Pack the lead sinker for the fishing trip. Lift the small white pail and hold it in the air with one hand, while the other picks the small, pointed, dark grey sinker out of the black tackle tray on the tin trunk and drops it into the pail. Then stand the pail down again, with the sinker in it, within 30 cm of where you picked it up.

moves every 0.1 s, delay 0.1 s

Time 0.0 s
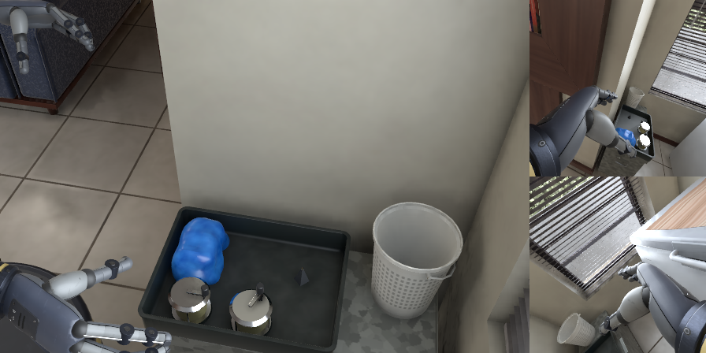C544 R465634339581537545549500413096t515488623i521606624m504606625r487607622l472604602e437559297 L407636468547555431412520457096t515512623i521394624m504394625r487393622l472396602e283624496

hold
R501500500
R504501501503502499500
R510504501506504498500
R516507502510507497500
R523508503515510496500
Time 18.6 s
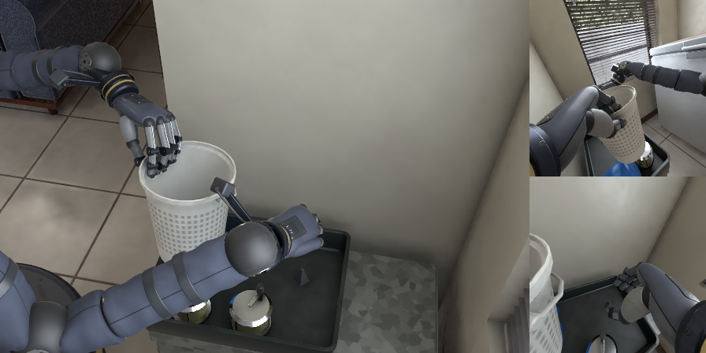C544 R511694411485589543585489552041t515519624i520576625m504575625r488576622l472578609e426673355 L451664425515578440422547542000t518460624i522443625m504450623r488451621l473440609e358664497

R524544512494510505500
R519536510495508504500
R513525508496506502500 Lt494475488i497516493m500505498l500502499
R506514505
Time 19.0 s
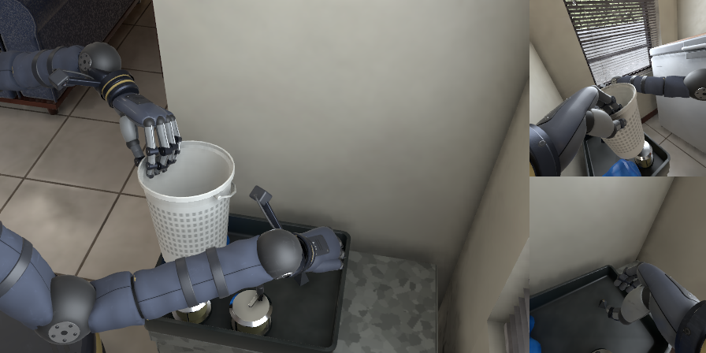C544 R521710416483591538591500541041t515519624i520576625m504575625r488576622l472578609e432670363 L451664425515578440422547542000t518461624i524445625m505450623r488451621l474441609e358664497

R502505502
R500502500
Lt494475488i498516493l501500500
hold
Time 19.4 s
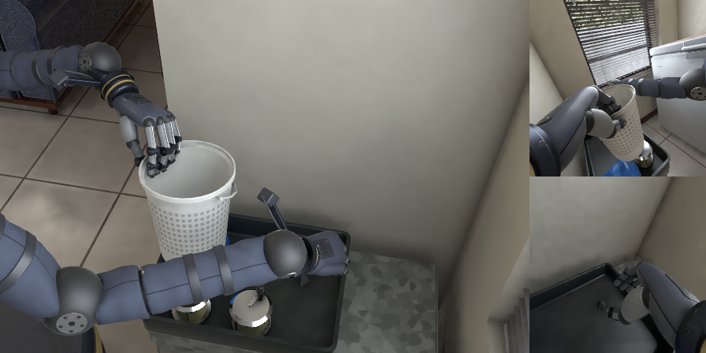C544 R522713416484591537592500539041t515519624i520576625m504575625r488576622l472578609e432670363 L451664425515578440422547542000t517461624i522445625m504451623r488451621l473442609e358664497

hold
hold
Rt500496501i500504501m500496499r500499500 Lt494476488i500517493m501505497l500499500
Rt500487502i498514502m500483488r500488496l501494500
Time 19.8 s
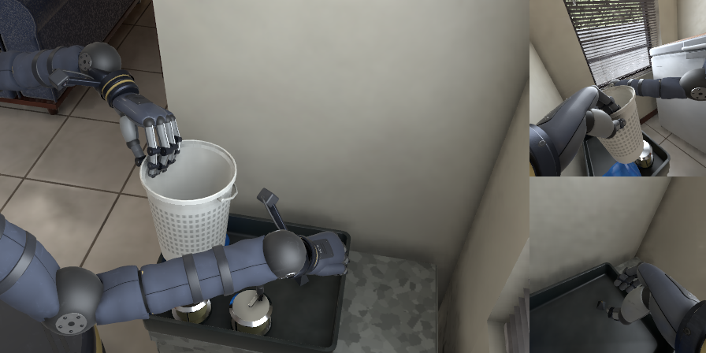C544 R522713416484591537592500539041t515519624i520576625m504575625r488576622l472578609e432670363 L451664425515578440422547542000t516460624i520444625m504450623r488451621l474441609e358664497

Rt500479502i496520501m501470468r502468475l504475491
Rt500477499i495524497m502474458r502465455l507461470
Rt500481497i496517496m502486463r503479456l505468455 Lt494475488i498515493r500502499
Ri498510497m501497484r502494472l503486463
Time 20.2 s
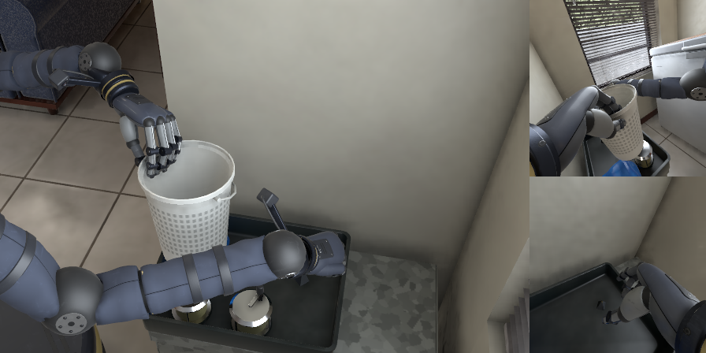C544 R522713416484591537592500539057t515499626i517596626m505546595r489545598l476552600e432670363 L451664425515578440422547542000t516461624i522445625m505450623r488450621l474440609e358664497

Rm500499494r500500489l500499479
Rm500500497r500499494
Rr500500495l500501496
hold
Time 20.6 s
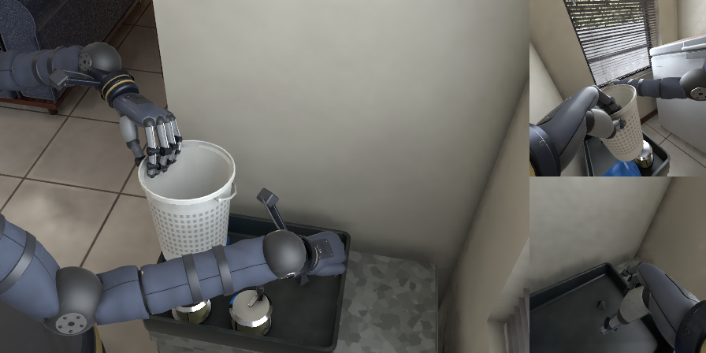C544 R522713416484591537592500539071t515488623i515606623m506543576r490539569l478539561e432670363 L451664425515578440422547542000t516461624i521445625m505450623r487450621l474440609e358664497

hold
hold
hold
hold
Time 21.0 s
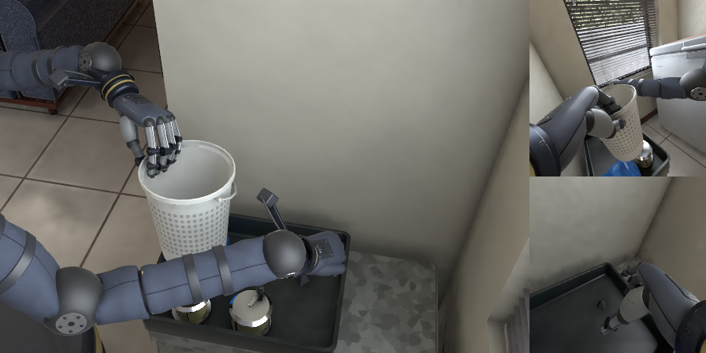C544 R522713416484591537592500539072t515488623i515606623m506543575r490540566l478539559e432670363 L451664425515578440422547542000t516461624i521445625m505450623r487450621l474440609e358664497

hold
hold
hold
hold
